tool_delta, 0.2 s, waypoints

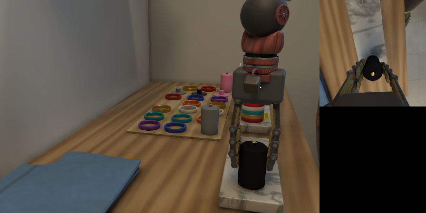R 185 283 613, 0 100 0, 93 0 -38, 52. Base. Camera 372, 0 27 96, 100 1 0

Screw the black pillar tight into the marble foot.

R499501500500500500514 B500500500
